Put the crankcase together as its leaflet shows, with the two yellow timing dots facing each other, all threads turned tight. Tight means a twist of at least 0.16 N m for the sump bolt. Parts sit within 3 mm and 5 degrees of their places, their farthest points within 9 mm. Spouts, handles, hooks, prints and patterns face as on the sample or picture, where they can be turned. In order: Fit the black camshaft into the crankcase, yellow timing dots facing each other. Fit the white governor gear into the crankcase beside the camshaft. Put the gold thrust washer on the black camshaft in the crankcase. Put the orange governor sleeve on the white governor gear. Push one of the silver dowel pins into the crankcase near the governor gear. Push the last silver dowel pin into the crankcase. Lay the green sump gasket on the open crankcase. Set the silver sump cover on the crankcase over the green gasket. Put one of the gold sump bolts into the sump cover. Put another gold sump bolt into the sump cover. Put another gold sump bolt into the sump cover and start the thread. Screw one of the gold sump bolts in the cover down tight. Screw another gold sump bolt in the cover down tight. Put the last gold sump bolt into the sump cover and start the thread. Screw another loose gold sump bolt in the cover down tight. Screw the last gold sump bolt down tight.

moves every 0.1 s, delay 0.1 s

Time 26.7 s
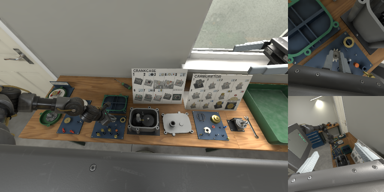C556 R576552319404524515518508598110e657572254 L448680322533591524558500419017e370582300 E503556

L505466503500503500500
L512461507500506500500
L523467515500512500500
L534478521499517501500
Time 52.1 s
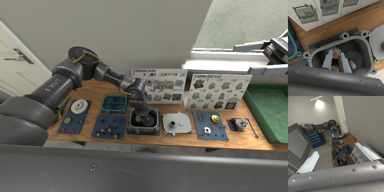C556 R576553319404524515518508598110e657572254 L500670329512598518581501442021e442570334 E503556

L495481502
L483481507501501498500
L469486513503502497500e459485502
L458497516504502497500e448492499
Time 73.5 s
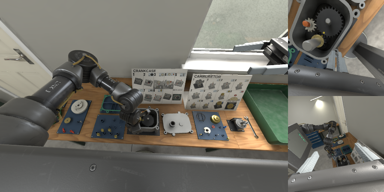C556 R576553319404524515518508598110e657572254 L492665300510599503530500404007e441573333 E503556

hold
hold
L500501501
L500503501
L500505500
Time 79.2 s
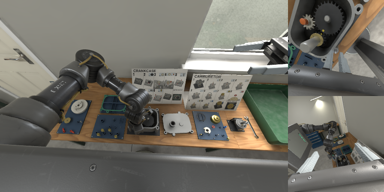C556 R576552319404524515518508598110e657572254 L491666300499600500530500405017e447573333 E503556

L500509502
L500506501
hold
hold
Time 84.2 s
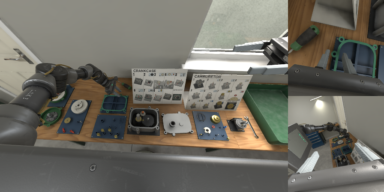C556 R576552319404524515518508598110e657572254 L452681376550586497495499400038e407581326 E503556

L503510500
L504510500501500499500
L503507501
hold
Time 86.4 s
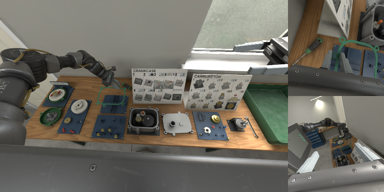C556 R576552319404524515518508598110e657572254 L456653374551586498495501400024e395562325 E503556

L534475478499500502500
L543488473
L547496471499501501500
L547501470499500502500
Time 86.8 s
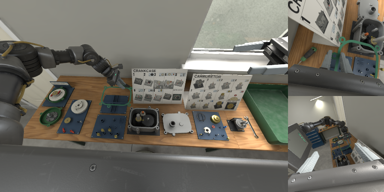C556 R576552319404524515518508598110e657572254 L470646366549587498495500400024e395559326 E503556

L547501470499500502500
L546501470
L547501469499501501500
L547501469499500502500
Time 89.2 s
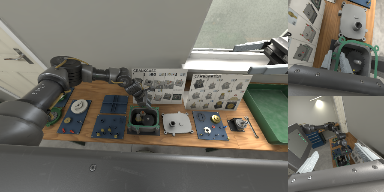C556 R576552319404524515518508598110e657572254 L513664338550586491494493400024e424577331 E503556

L500506500
L500506500
L499506500
L500506500
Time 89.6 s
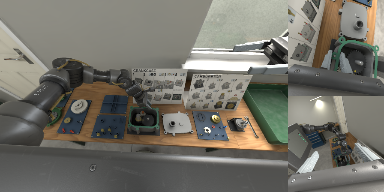C556 R576552319404524515518508598110e657572254 L513667338550586491494493400024e424579331 E503556

L500505500
L500505500
L500505500
L500505500
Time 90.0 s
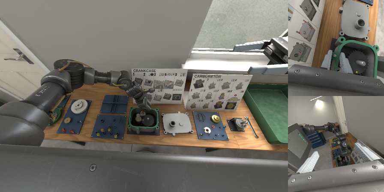C556 R576552319404524515518508598110e657572254 L513669338550586491494493400024e425580330 E503556

L500500500
hold
hold
hold
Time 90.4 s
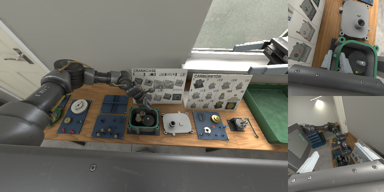C556 R576552319404524515518508598110e657572254 L513669338550586491494493400024e424580330 E503556

hold
hold
L500500500500500500533
hold
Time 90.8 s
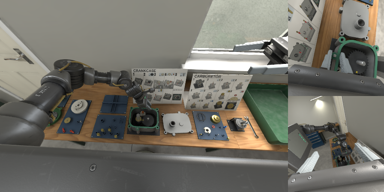C556 R576552319404524515518508598110e657572254 L513669338550586491494493400024e425580330 E503556

hold
hold
hold
L501494499
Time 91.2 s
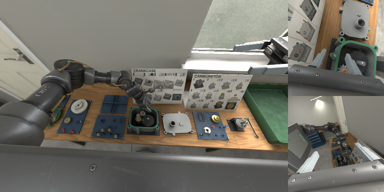C556 R576552319404524515518508598110e657572254 L513669338550586491494493400057e425580330 E503556

L503486498
L513484490500498500500
L527490478501496499500
L538496469502495499500
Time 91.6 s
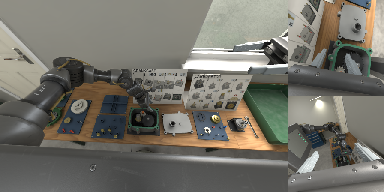C556 R576552319404524515518508598110e657572254 L519664333550586493497494400057e427579331 E503556

L541500467503495499500
L541502468503495499500
L540504468502495499500
L538507471502495499500
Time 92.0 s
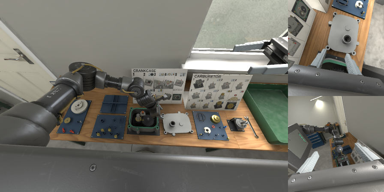C556 R576552319404524515518508598110e657572254 L535664320552586500504497400057e441585329 E503556

L536510474502496499500
L529516482502497499500
L520522490
L511521497
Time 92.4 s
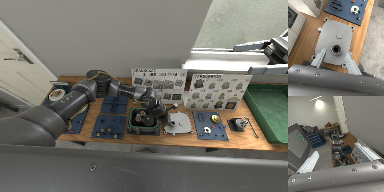C556 R576552319404524515518508598110e657572254 L548671312552585504509499400057e453592325 E503556

L506514500
L502507500
hold
hold
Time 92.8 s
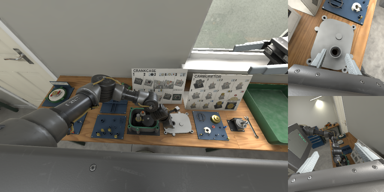C556 R576552319404524515518508598110e657572254 L550675312553585504509499400057e455595323 E503556

L502506501
L505513501
L506516501
L506515501
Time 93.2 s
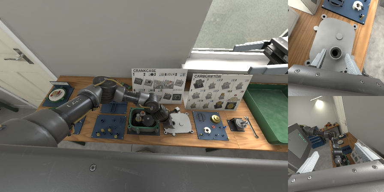C556 R576552319404524515518508598110e657572254 L551678312552585504509499400057e456596322 E503556

L505512500
L503508500
L501504500
hold
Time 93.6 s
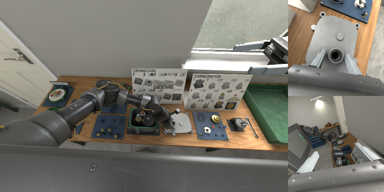C556 R576552319404524515518508598110e657572254 L553683312553585504509499400057e459599320 E503556

L500500500
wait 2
L500499500500499500460
L500500500500499500460
L499500500500500500460
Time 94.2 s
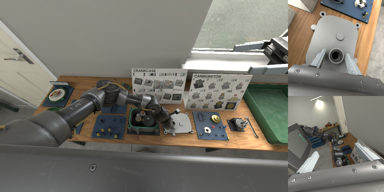C556 R576552319404524515518508598110e657572254 L553683312553585504509499400054e459599319 E503556

L499500500500500500460
hold
L500500500
L500495500
L500486500
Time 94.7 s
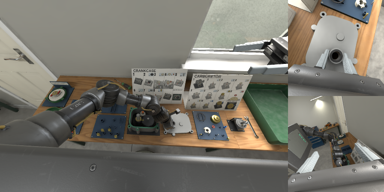C556 R576552319404524515518508598110e657572254 L553683312552585504509499400041e459599320 E503556

L501473500
L500461499
L500454500
L500453500
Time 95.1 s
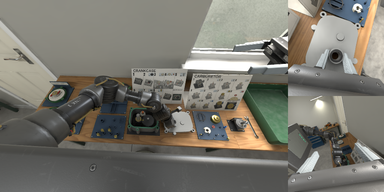C556 R576552319404524515518508598110e657572254 L553673312552585504510499400041e458594322 E503556

L499453500
L496454500
L488456500500501499500e489469513
L476461501500502499500e477473513
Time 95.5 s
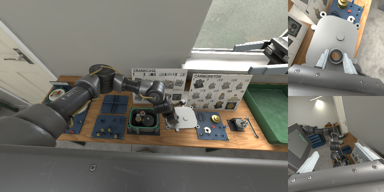C556 R576552319404524515518508598110e657572254 L551652312552585505510499400041e456579329 E503556

L463471502e464479512
L453483503500502499500e454487509
L447492503500502499500e447493505
L445496504500503499500e442496501
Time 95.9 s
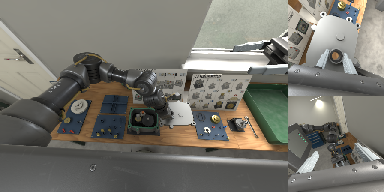C556 R576552319404524515518508598110e657572254 L536642313552585503507500400041e439572333 E503556

L446498503
L446498503500502500500
L447498503500502500500
L448498503500502500500
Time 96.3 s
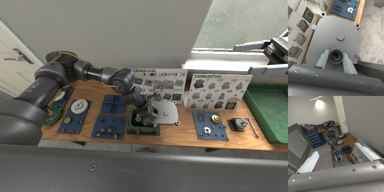C556 R576552319404524515518508598110e657572254 L516642315553585502504500400041e421572332 E503556

L453499502500502499500
L460501502500502499500
L473503502
L487506501
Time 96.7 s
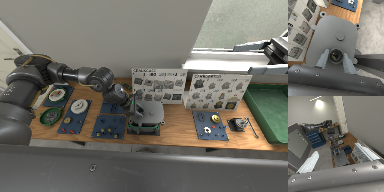C556 R576552319404524515518508598110e657572254 L495642316553585500501499400041e397571324 E503556

L497506500
hold
hold
hold
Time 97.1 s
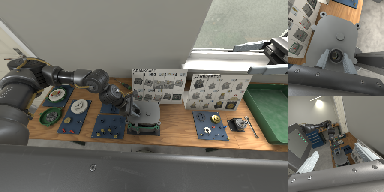C556 R576552319404524515518508598110e657572254 L493644316553585500501499400041e396573324 E503556

hold
hold
hold
L501501500
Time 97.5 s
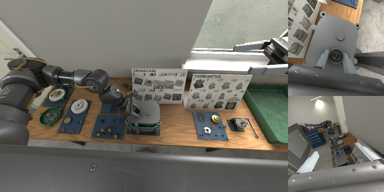C556 R576552319404524515518508598110e657572254 L493644316553585500501499400041e396573324 E503556

L501503500e501500500
L501504500
L500504500501500499500
L499505499
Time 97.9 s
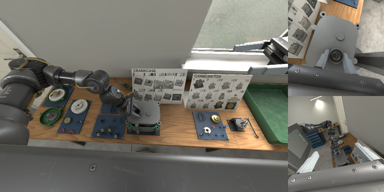C556 R576552319404524515518508598110e657572254 L494646317553585500501499400041e397573324 E503556

L499505499
L500504500
L500505500
L500505500
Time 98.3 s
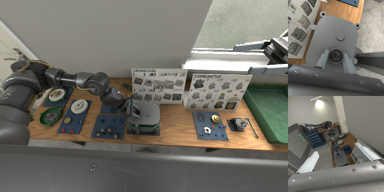C556 R576552319404524515518508598110e657572254 L494648316553585500501500400041e397576323 E503556

L500505499
L500504499
L500504500
L500504500
